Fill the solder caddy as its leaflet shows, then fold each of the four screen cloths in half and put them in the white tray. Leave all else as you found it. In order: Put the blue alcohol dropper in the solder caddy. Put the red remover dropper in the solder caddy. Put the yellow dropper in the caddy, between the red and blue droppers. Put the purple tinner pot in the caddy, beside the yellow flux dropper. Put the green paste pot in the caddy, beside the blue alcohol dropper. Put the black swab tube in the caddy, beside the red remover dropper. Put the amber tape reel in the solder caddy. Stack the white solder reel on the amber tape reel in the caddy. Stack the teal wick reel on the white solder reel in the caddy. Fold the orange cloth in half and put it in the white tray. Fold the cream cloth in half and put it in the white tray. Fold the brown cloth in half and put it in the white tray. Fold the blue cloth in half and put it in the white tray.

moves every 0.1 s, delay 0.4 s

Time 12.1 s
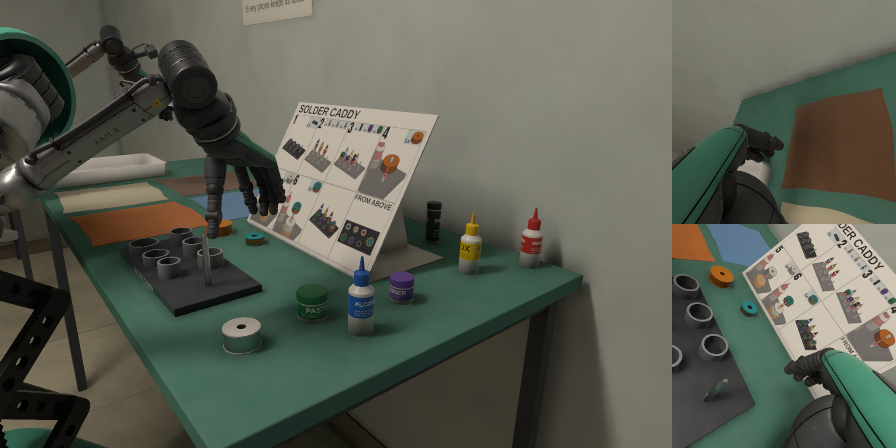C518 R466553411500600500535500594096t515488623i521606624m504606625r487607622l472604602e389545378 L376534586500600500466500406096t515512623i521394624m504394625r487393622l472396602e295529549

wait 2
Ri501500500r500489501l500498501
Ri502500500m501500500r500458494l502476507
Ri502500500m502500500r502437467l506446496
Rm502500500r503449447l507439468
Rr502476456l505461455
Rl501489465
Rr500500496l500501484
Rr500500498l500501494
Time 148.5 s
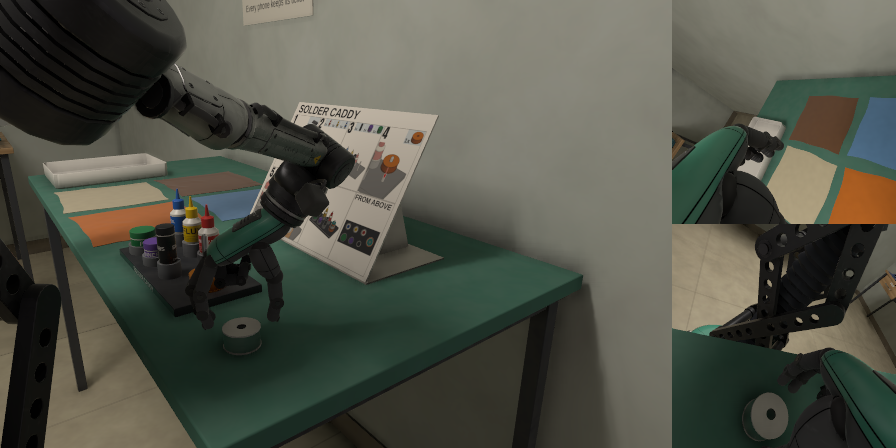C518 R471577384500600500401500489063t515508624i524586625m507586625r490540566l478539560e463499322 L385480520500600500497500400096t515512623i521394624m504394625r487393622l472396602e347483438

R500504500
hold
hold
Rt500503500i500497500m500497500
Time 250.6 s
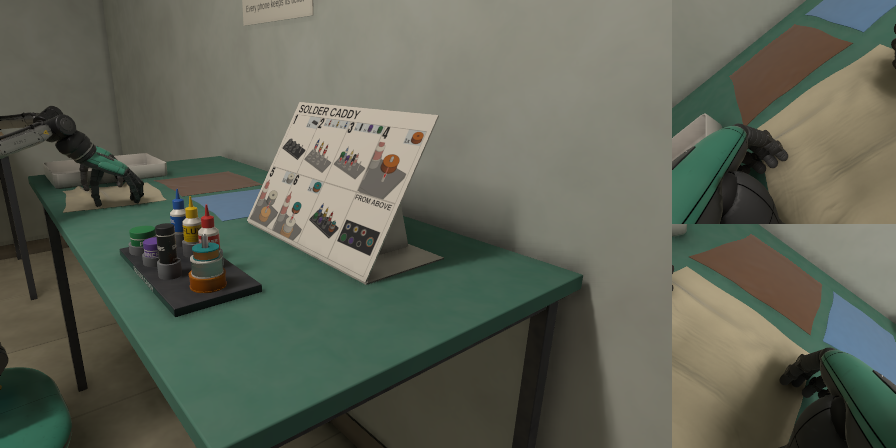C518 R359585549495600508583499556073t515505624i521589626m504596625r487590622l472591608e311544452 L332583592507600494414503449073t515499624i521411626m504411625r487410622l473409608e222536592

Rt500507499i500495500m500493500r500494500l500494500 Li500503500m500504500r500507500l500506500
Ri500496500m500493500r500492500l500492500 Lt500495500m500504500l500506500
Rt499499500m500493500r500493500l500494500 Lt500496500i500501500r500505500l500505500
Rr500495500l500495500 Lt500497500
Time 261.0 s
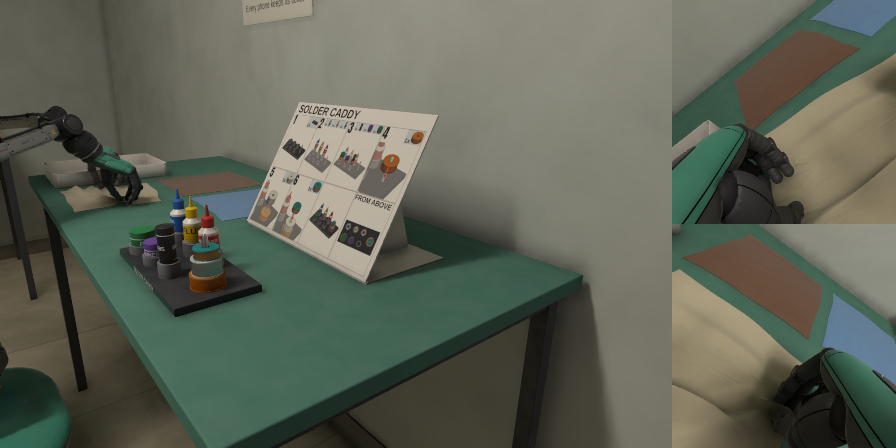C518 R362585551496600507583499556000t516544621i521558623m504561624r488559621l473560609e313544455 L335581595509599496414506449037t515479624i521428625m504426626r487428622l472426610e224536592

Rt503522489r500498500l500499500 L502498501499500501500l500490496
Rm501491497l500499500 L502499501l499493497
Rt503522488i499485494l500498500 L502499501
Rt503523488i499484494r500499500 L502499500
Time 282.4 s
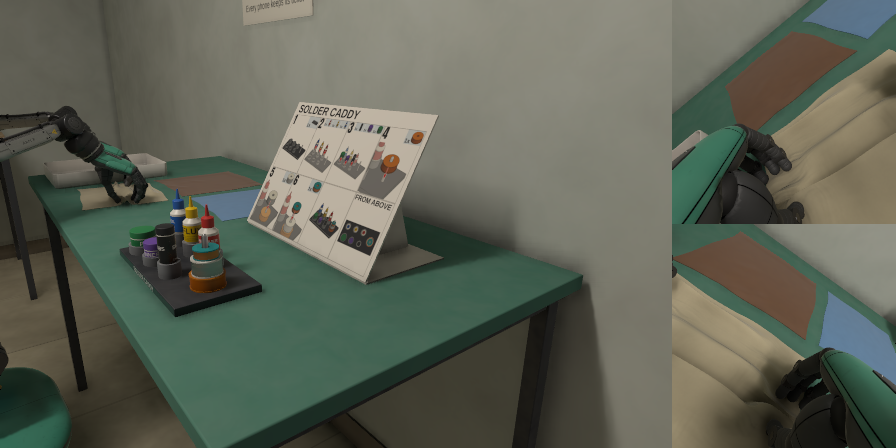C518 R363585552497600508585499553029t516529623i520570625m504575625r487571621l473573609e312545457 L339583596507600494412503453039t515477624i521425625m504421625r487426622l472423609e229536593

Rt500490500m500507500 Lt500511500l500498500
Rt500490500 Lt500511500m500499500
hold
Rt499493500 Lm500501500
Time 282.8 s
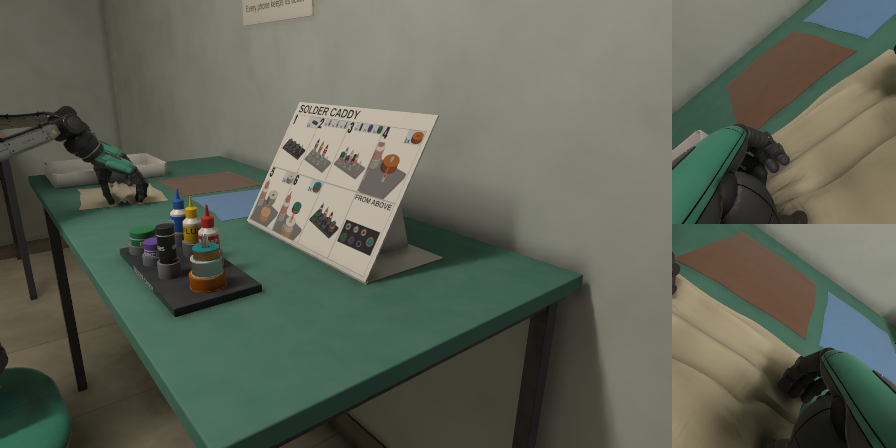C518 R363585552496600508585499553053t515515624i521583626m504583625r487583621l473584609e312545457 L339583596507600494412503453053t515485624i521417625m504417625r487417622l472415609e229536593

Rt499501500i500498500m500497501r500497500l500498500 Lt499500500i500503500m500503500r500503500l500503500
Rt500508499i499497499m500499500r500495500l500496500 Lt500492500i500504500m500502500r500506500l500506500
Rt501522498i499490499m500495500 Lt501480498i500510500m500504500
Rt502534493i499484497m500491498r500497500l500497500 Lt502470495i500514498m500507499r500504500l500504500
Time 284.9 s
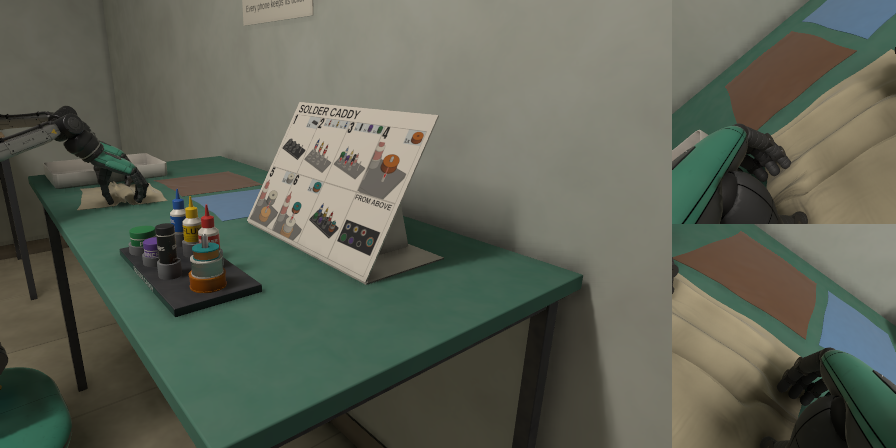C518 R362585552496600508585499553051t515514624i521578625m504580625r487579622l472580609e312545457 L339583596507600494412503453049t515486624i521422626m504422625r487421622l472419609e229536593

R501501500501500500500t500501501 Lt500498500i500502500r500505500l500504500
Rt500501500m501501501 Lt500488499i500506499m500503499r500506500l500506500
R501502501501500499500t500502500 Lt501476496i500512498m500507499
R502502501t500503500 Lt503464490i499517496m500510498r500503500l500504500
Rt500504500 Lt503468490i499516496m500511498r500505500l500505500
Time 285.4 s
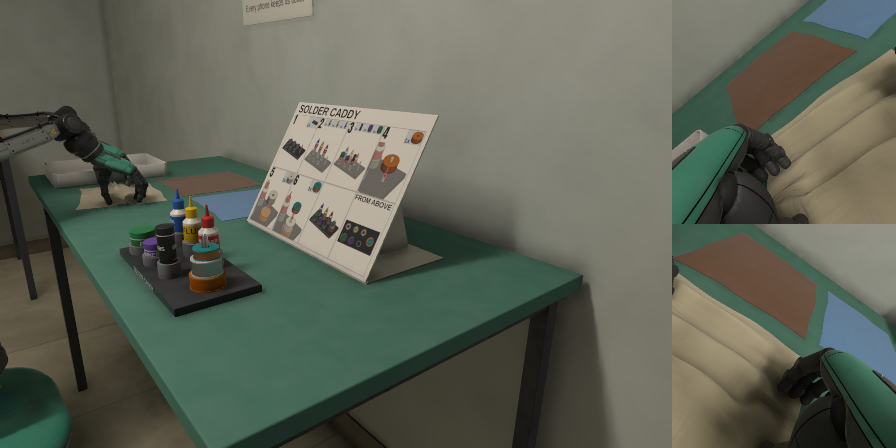C518 R362584552496600508585499553053t515511625i521578625m504580625r487579622l472580609e312545457 L339583596507600494412503453049t515486624i521423626m504422625r487423622l472420609e229536593

R502502501500500499500t500505500m500499500 Lt502483494i500512497m500511498r500507500l500507500
Rt500506500 Lt500499501i500505500m500507500r500508500l500508500
Rt500507500 Lt499505503i500504500r500507500l500507500
Rt500508500 Lt498507504i500502501r500506500l501506500
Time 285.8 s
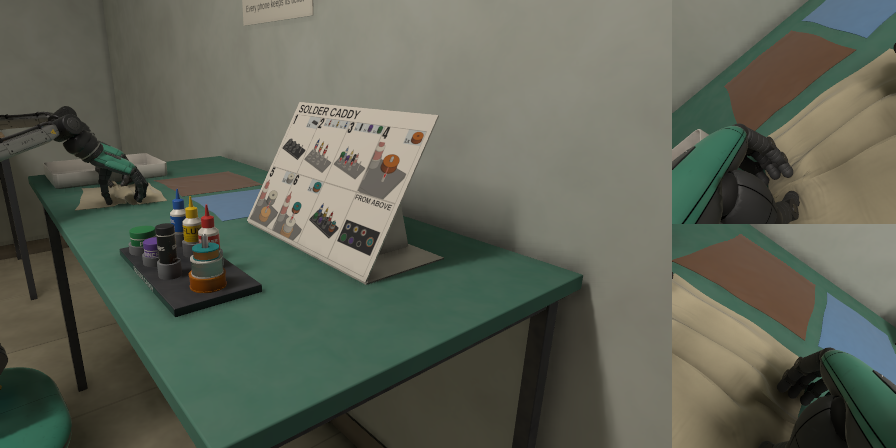C518 R363584552497600509585498553053t515511625i521578625m504580626r487579622l472580609e311545457 L339583596507600494412503453010t517458619i520438623m504429624r487428622l472426609e229536593

Rt500509499 Lt498509504i500500501m500502500r500505500l501504500
Rt500510499m499499499 Lt499509503i500499501l500503500
Rt500510499 Lt499507502m500502501r500503500l500503500
Rt500509499 Lt499505502i500499501m500501501
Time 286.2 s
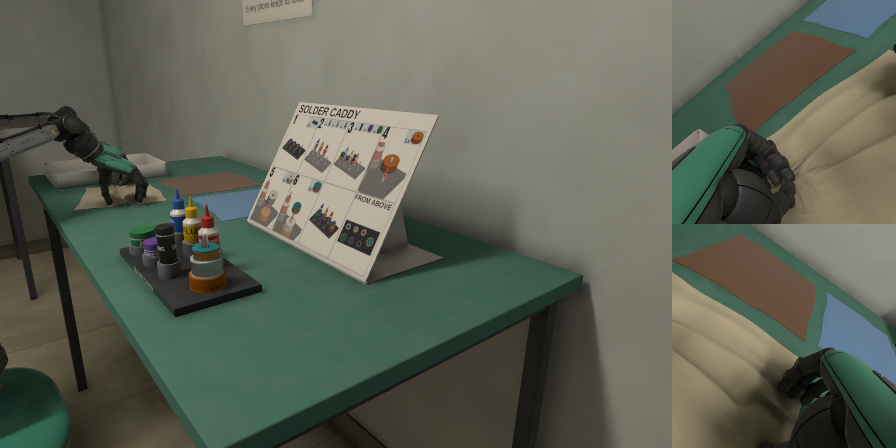C518 R363584552497600508585498553053t515511625i521578625m504579626r487579622l472580609e312545457 L339583596507600494412503453002t517455619i520441623m504436624r487437622l472435609e229536593

Lt500504502
hold
Rt499508499 Lt500501500m500502500r500501500l500501500
Lr500502500
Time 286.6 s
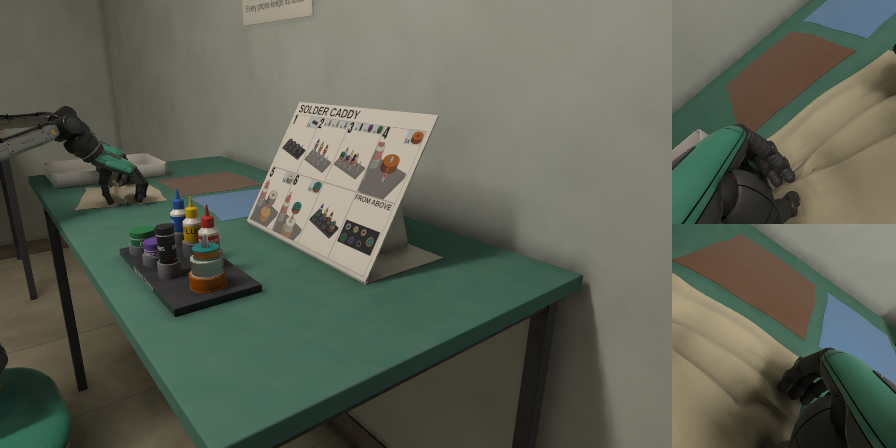C518 R363584552497600508585498553049t515514624i521578625m503578625r487579622l472580609e312545457 L339583596507600494412503453014t515466623i521440625m504436625r487442622l473440609e229536593

Ll500501500
hold
Rt500506500
hold
Rt500505500
hold
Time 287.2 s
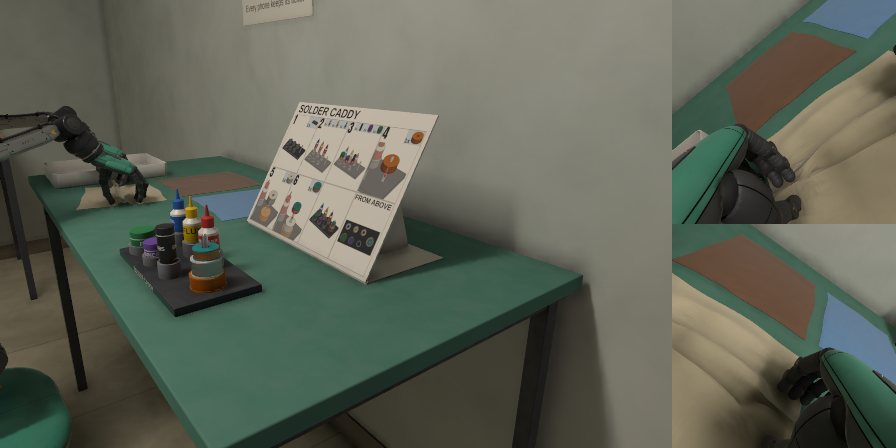C518 R363585552497600508585498553047t515517624i521578625m503578625r487579622l472580609e312545457 L339583596507600494412503453015t515468624i521440625m504437625r487444622l472441609e229536593

Rt500504500 Lt500501501
hold
hold
Rt500504500 Ll500501500
Rt500503500
hold
hold
Rt500503500
Rt500502500
hold
hold
hold
Rt500502500
hold
Rt500501500
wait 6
Rt500501500
hold
Rt500500499
hold
hold
hold
hold
Rt499501501
hold
hold
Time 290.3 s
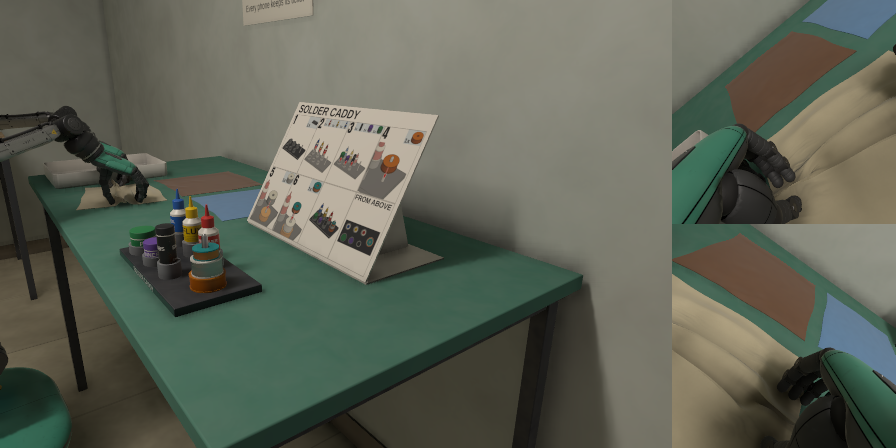C518 R363584552497600509585498553048t515516624i521578625m503578625r487579622l472580609e312545457 L339583596507600494412503453015t515468624i521440625m504437625r487444622l472443609e229536593

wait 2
Rt500504500i500496500m501497500r500496500l500496500
Rt500509500i500490500m501491500r500490500l500491500 Lt500501500i500498500m501500500r500497500l500496500
Ri500491500r500492500l500493500 Lt500503500i500496500m500498500r500492500l500493500
Rt501512498i500496499m500499500 Lt500504500i500495500m500497500r500490500l500493500
Rt500500499i500498500m500499501r500498500l500498500 Lt500505500m500497500l500492500
Rt500505499i500498500m500499500r500495500l500494500 Lm500497500
Rt501516497i499491498m500495499r500495500 Lt500505500m500497501
Rt502530492i499485496m500492498r500496500 Lm500497501
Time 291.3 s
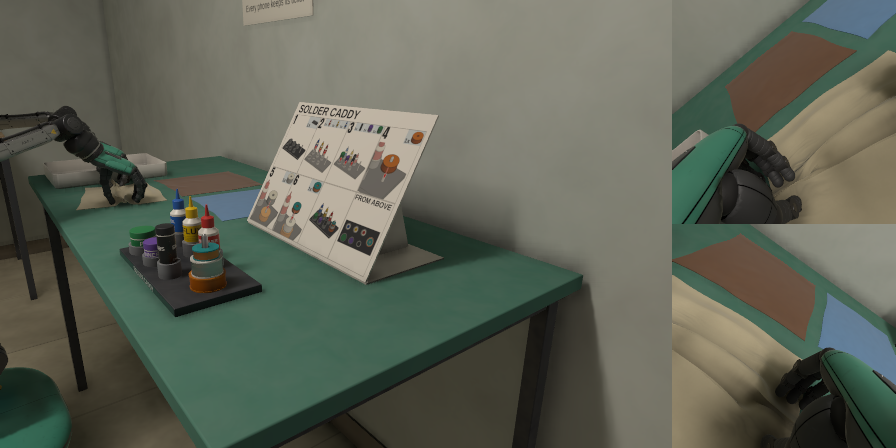C518 R363584552497600508585498553039t515517625i521570626m504571625r487571622l472573609e312545457 L339583596507600494412503453017t515469624i521438625m504436625r487441622l472439609e229536593

Rt503535488i499483495m500491497r500497500l500498500 Lt500502501m500498501r500503500l500503500
Rt502524491i500487496m500490498r500496500l500496500 Lt500491498i500504499m500501500r500505500l500505500
Ri500489496m500492498r500494500l500494500 Lt502480494i500510497m500504499
Rt501513495i500488497m500493499 Lt503472490i500514496m500506498
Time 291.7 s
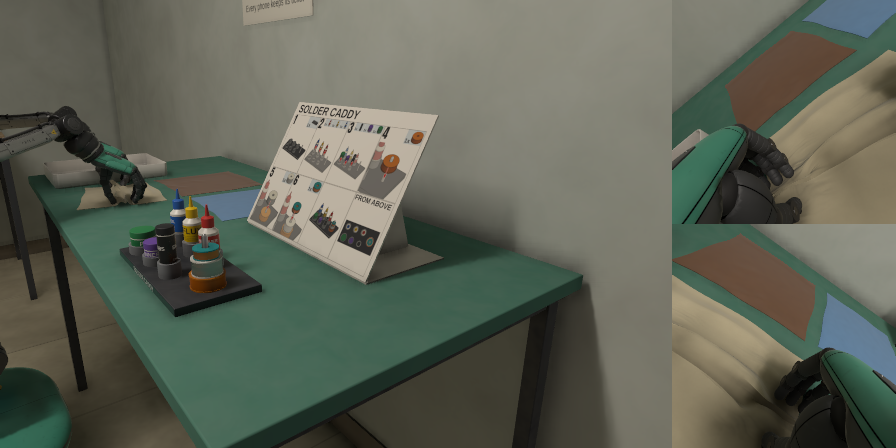C518 R363585552497600509585498553032t515521624i521566625m504570625r487566622l472568609e312545457 L339583596507600494412503453021t515471624i521434625m504435624r487434622l472431609e229536593

R500500500t501513494i499487496m500493498r500495500l501495500 Lt503476490i500513496m500507498l500502500
Rt501513495m500493499r500496500l501496500 Lt502482492i500511496m500507498r500502500l500502500
Rt501518492i499484494m500492498r500496500l500496500 Lt502482491i499513495m500508497r500503499l500503500
Rt502520491i500483494m500492498r500497500 Lt502482491i499514495m501509497l500503500
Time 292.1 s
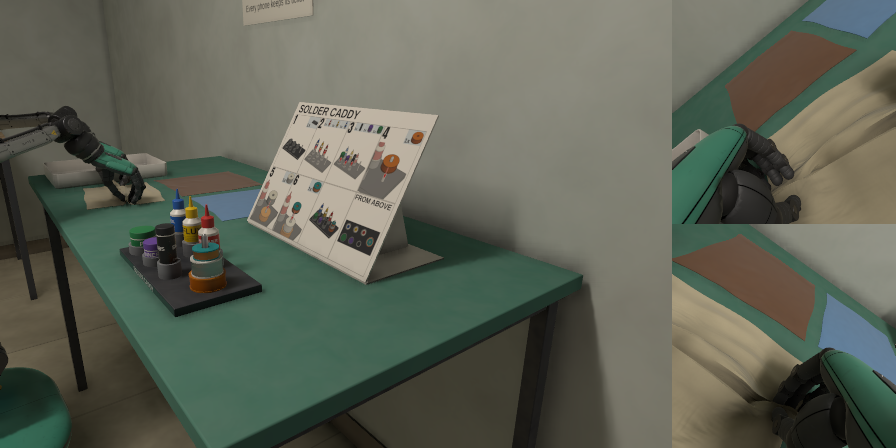C518 R363585553498600509585497553002t517543619i521558623m504561623r487561622l472562609e311545457 L339583596507600494412503453006t516459621i521441623m504436624r487438622l472436609e229536593

Rt502521490i500482494m500491497r500497500l500497500 Li499515494r500503500l500503500
Ri500481493m501491497r500497500 Lt502481490m501509497
Rt502523489m501490496r500497499l500497500 Li499516494m500509497r500502500l500502500
Ri500480492m501490496r501497499 Lm500510497r500502500
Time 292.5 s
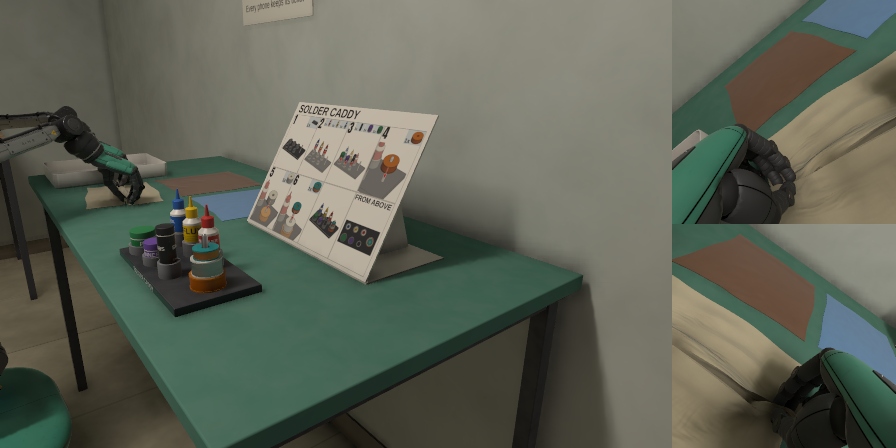C518 R363585553498600509585497553001t517543620i520558624m504559624r487556622l473558609e311545457 L339583596507600494412503453000t517454619i521441624m504438624r487440622l472438609e229536593

Rt502524488m500490496l500498500 Lt502480490
Rt501525488m500489496r500498500l500498500 Li498516493r500502500l500501500
Rt500526487r500498500 Lt502479489m500510496
Ri492482492l500498500 Li498517494r500502500l500502500
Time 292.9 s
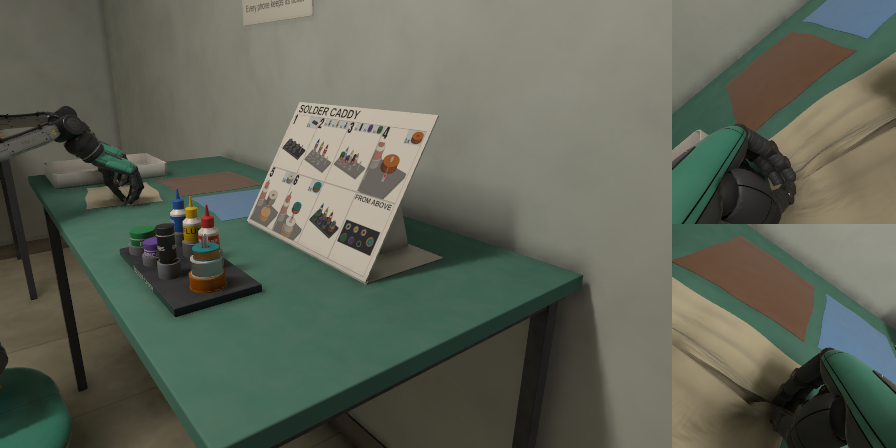C518 R363584553498600509585497553000t517542621i520557625m504558625r487553622l472555609e311545457 L339583596507600494412503453000t517454620i522441624m504438625r487442622l472441609e229536593

Rm501488495r500498500 Lt502479489
Rt501527487 Li498517493m501511496
R500500499t502526487 L500500501t502477488i498518493r500502499
R500498499m501487494r500499500l500499500 L499498500m501511496l501501500
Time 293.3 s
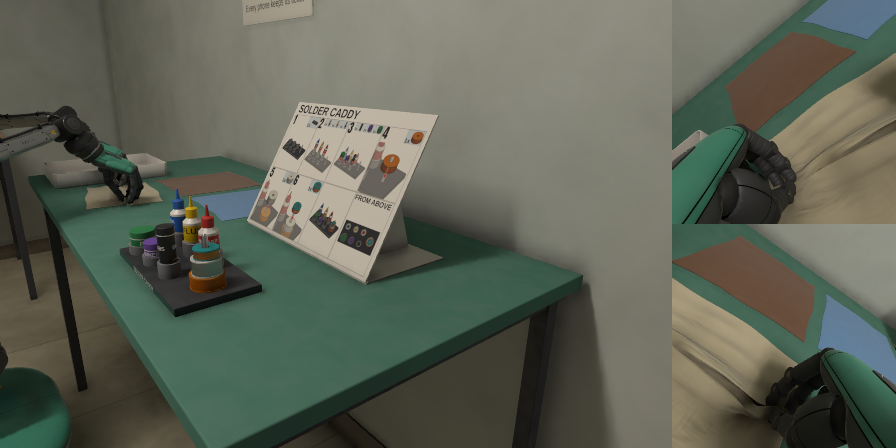C518 R363584553498600509585497553000t519542622i528554625m503558626r488550621l472552609e311545457 L339582596507600493412503453000t517454620i522441625m504439625r487444622l472443609e229536593

R500494500t504525487i491484493 L500494500
R500489500501500499500 L500489501t503476487i500519492m501511496r500501500
R500484500i492482492m502486494 L500484501501500499500l500501500
R500481499t507524487i497480491r500499500l501499500 L500481501t502482490r500502500l500502500
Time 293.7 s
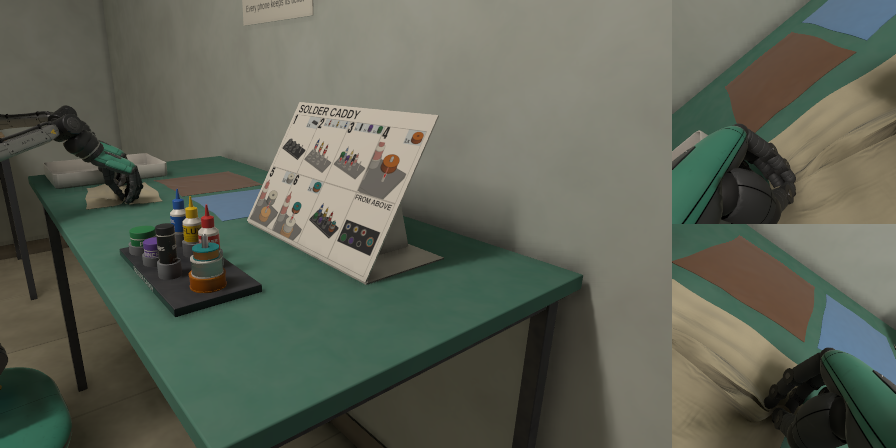C518 R363584553498600509585497553000t515544621i528551625m503558626r487548621l472551609e311545457 L339582596507600493412503453000t516454621i520442625m504441625r487446621l472444609e229536593

R500477500501500499500 L500478500501500499500m500507497
R501476501501500498500t507525487i496480491 L500475500501499498500
R503474502501498498500 L499474501501498498500t502482490i496517493
R505473504501496498500 L499474502502497498500m500507496
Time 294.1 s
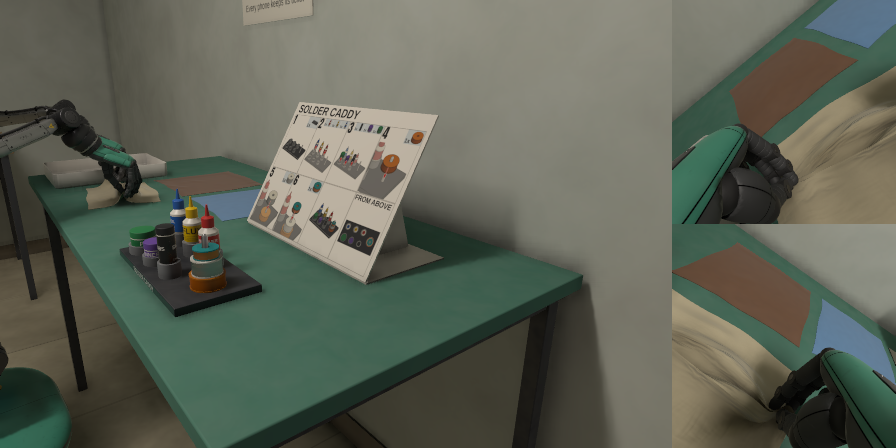C518 R363578553499600510585496553000t512545621i523553626m503559627r487548621l472550609e312545457 L339576596508600494412504453000t517448619i523445625m505445624r487447621l473446609e229535594

R506474507501494497500i498479490m501484493e516497504 L500474503502496497500t503481489i497518492r500501500l500501500
R508476508501494497500 L500475503501494497500i499520491m501507496
R509480509502493497500 L500480503501494498500
R510484510502492498500m501483492 L500484503502494498500
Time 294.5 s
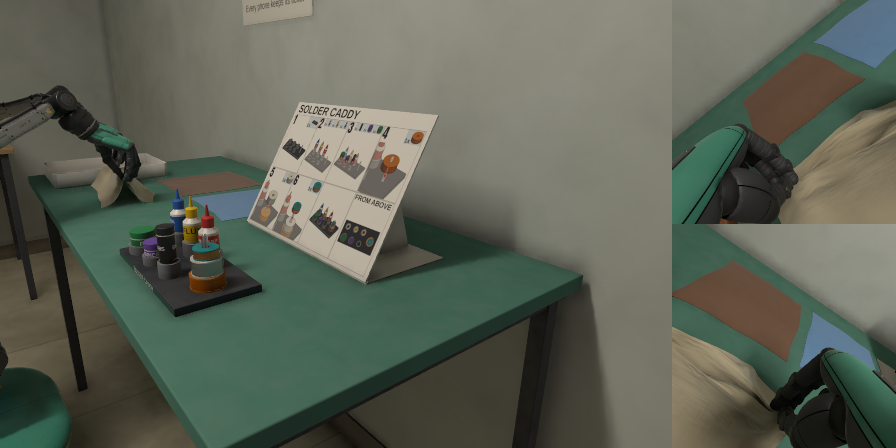C518 R364567554501599512583492555000t510545621i521554626m504559627r487547621l473549609e315544458 L339565596511599496413508451000t516448619i520443626m504446624r487449621l473447609e229534596

R510488510501492498500 L500488503502493498500
R510490510501493498500 L501490503501493498500
R510491510502492498500 L501492503501493499500
R511492511502492498500 L501492503502493499500e505499500
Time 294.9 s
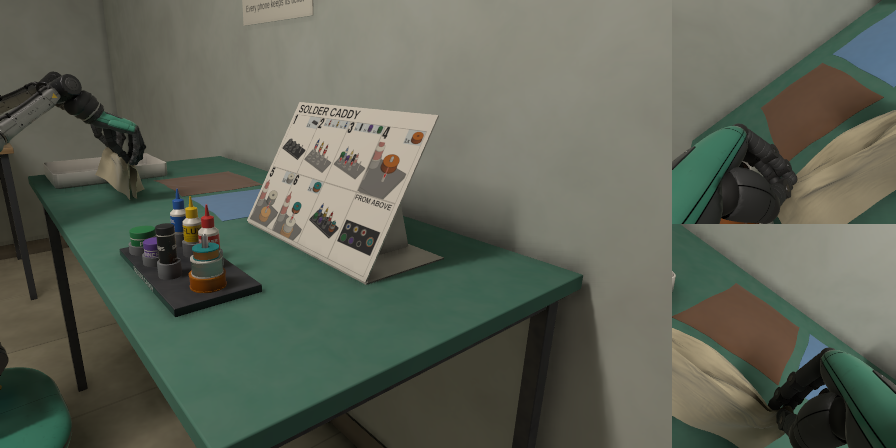C518 R368558558504599514577488563000t510545621i523553626m504559628r487547621l473549609e321543460 L339556598515599499418512444000t516448619i521443626m505446624r487449621l473448609e230534596

R511492512502492499500 L501492502502493498500
R511493513502491499500 L500493502501493498500
R511493513502490498500 L500494502501492499500
R512493514502490498500 L501493503502492499500
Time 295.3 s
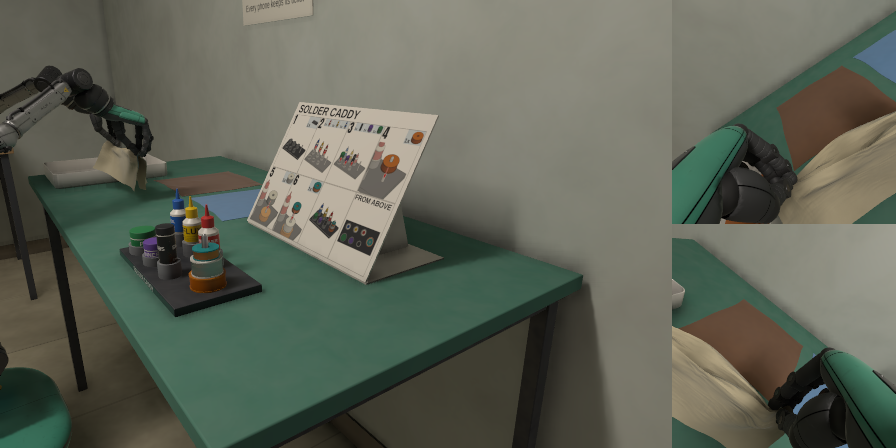C518 R372554563505598516569484571000t511545621i523553626m505559628r487547621l473549609e327541463 L340552599518598503425515436000t516448619i521443626m505446624r487449621l473448609e232534595

R512494515501491499500 L502493502502492499500
R512494515501490499500 L503494502501491499500
R512494516502489499500 L503495502501491499500
R513495517502489499500 L503495502502491499500
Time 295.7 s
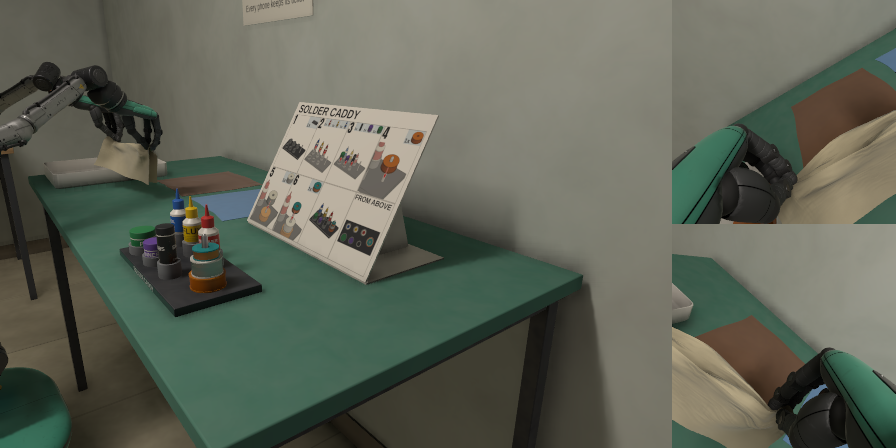C518 R376552568505598519560482578000t511545621i523553626m505559628r487547621l473549609e331539465 L340550600519598507432518429000t516448619i521443626m505446624r487449621l473448609e233535594

R513496518502489499500 L503496502502490499500
R513496519502489499500 L504496502501490499500
R513496520502488499500 L504496502501490500500
R513496520502488499500 L504496502502490500500
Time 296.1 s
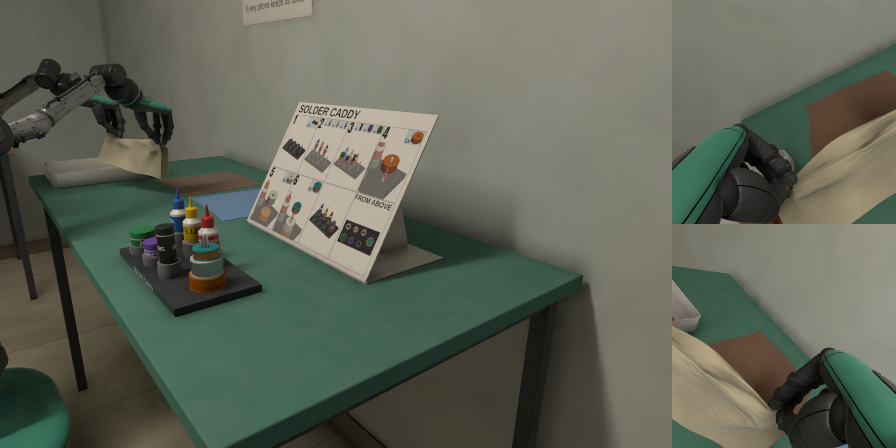C518 R382549574503598521548480586000t511545621i523553626m505559628r487547621l473549609e337535469 L341547601520597511442521421000t516448619i521443626m505446624r487449621l473448609e237536591

R513497521502488499500 L506497501502489500500
R512497522501487499500 L506497501501489500500
R513497523501486500500 L507498501501488500500
R513498523501487500500 L507498501501488499500
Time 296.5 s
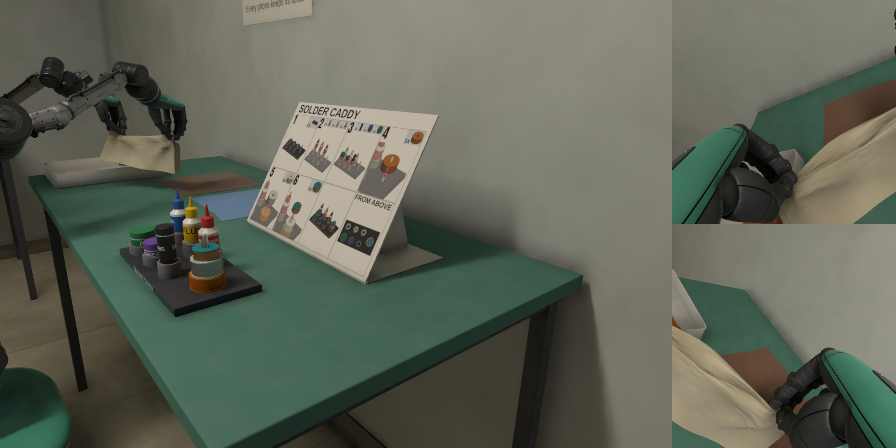C518 R388547584500597524530477593000t511545621i523553626m505559628r487547621l473549609e344529478 L343545602519597516456523413000t516448619i521443626m505446624r487449621l473448609e244536588

R511499521501488499500 L507499501501489500500
R509499519501489499500 L507499501501491500500
R508498516501491500500 L506499500500493500500e513495498
R506498512501493500500 L504499500500494500500
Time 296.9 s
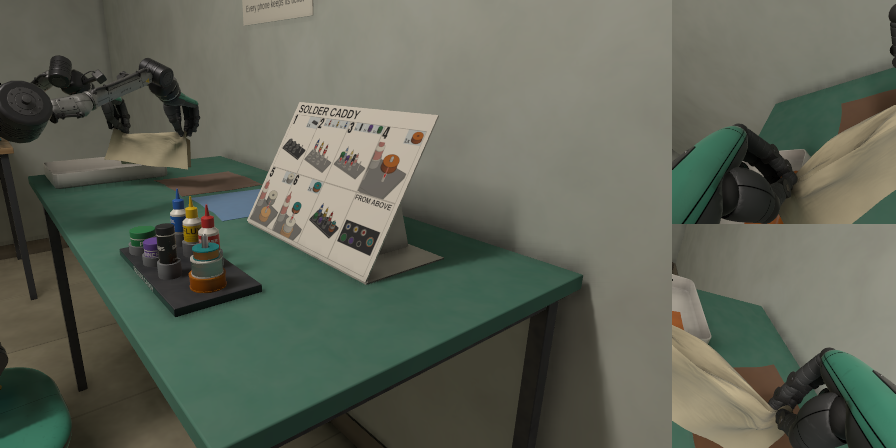C518 R392546592496597525514476596000t511545621i523553626m505559628r487547621l473549609e348523487 L346545603517597520470525408000t516448619i521443626m505446624r487449621l473448609e250535585

R503499508501496499500 L503499501500496500500
R501499504500498499500 L501500500500497500500
R501499501500499500500
hold
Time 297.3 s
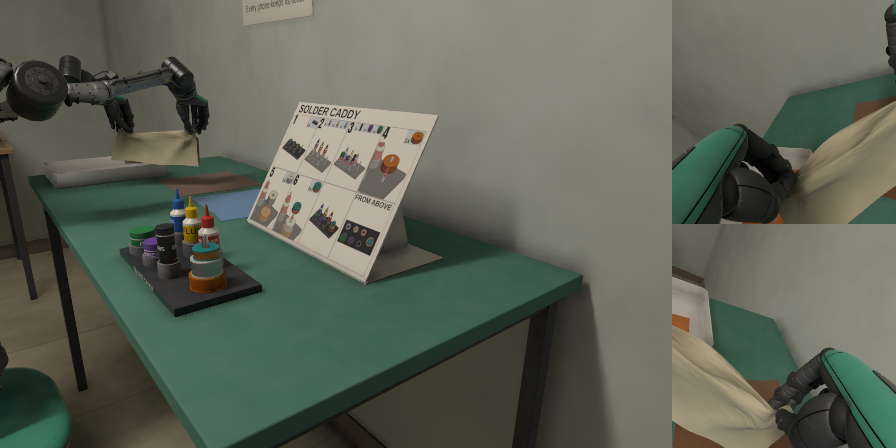C518 R396546600492596525498474597000t511545621i523553626m505559628r487547621l473549609e351512501 L349544603514596523483525405000t516448619i521443626m505446624r487449621l473448609e258533582

hold
hold
R500500500
hold
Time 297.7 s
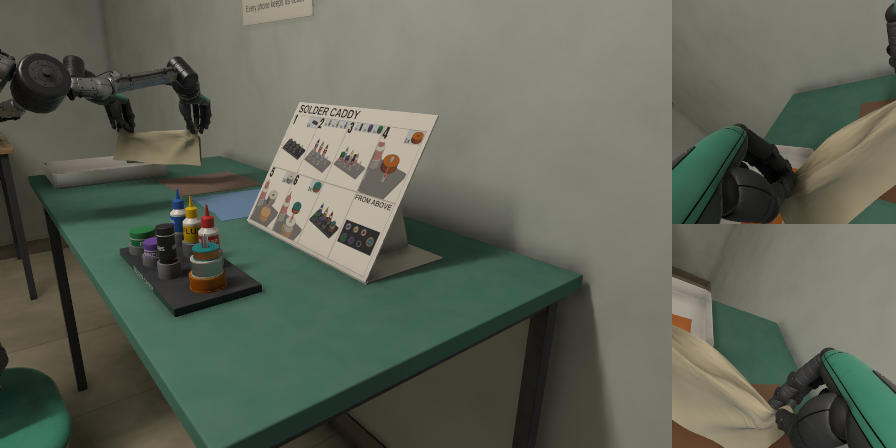C518 R396546601492596526496474597000t511545621i523553626m505559628r487547621l473549609e351510502 L349544603513596523486525404000t516448619i521443626m505446624r487449621l473448609e259533581

hold
hold
hold
hold
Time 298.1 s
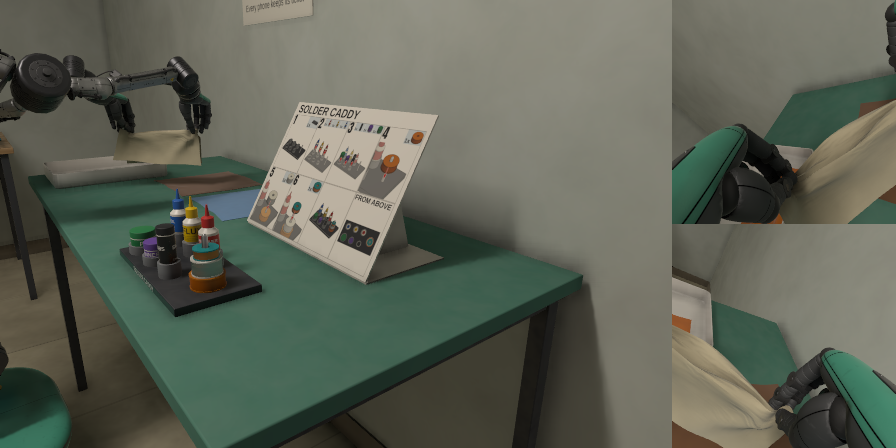C518 R396546601492596526496474596000t511545621i523553626m505559628r487547621l473549609e351510502 L349544603513596523486525404000t516448619i521443626m505446624r487449621l473448609e259533581

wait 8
B500500503
B501500512
B502500525
B503500538
B503499550
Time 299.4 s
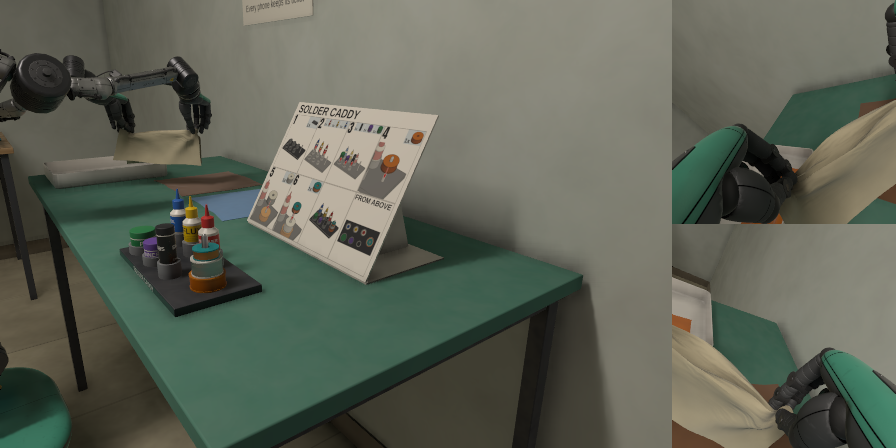C518 R396546602492596526496474596000t511545621i523553626m505559628r487547621l473549609e351510503 L349544603513596523486525404000t516448619i521443626m505446624r487449621l473448609e259533581

B504499560
B504500567
B505500573
B505499576
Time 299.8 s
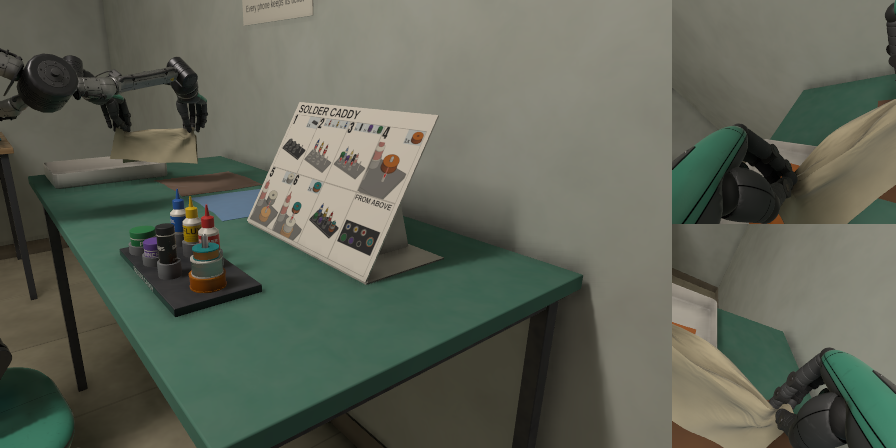C518 R390546611490596525489474596000t511545621i523553626m505559628r487547621l473549609e352510509 L343544610512596524492525404000t516448619i521443626m505446624r487449621l473448609e255533582

B505499577
B505500574
B505500570
L500499500 B504500563
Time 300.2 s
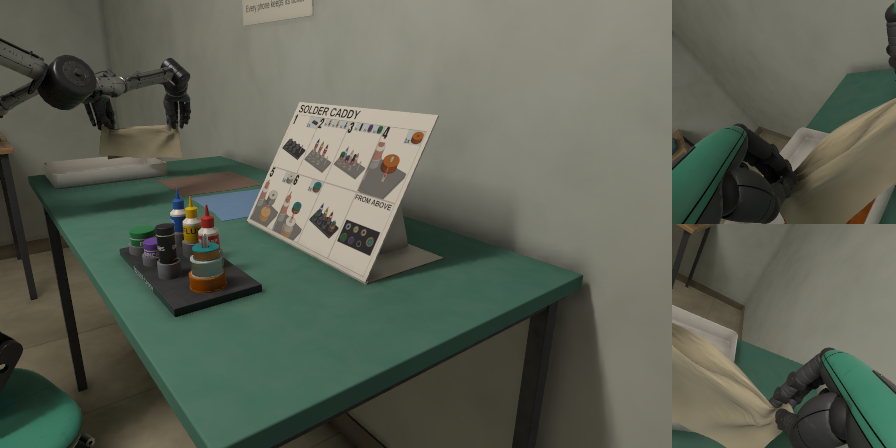C518 R365546640485596522468474591000t511545621i523553626m505559628r487547621l473549609e350510535 L320544628506596526514525404000t515447619i521443626m505447623r487449621l473448609e238533580

Ll500499500 B503500553
B503500542
B502499530
Lt503488494i498516494m500504499 B501499516
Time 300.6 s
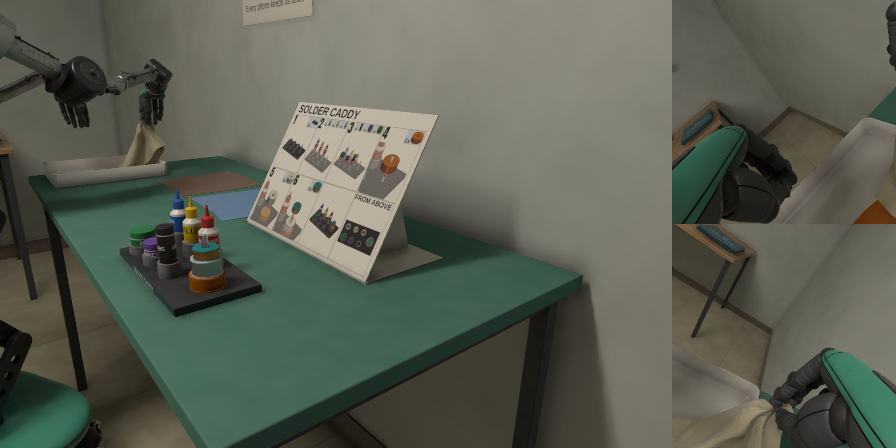C518 R336546661480596518449474582000t511545621i523553626m505559628r487547621l473549609e344510555 L294544640500596527534525410000t515447619i521443626m505448623r487449621l473448609e225533576

Lt501497498i499511496m499501500
Lt500505501i500506498m499499501
Lt499510503i501503500m500497502
Lm500497501
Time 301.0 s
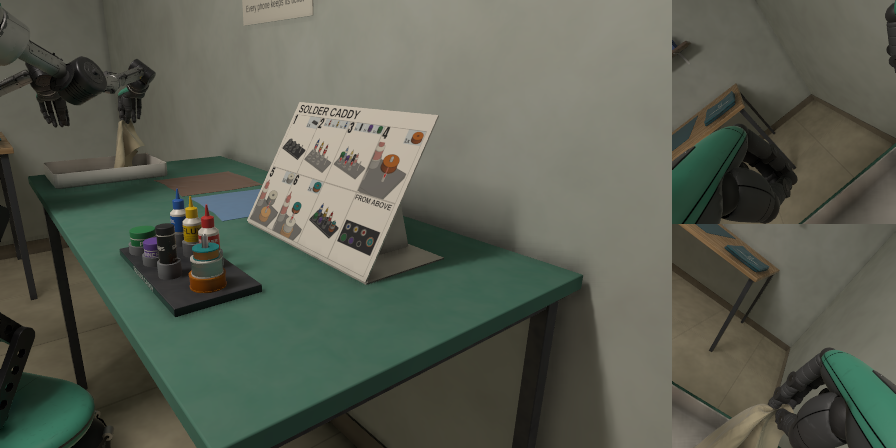C518 R319546670479596516440474576000t512545621i523553626m505559628r487547621l473549609e340510563 L280544644497596527544525414000t515447619i521443626m505448623r487449621l473447609e220533573

hold
Lt500506502i500503500m500504500
Li500503500
Lt500502501
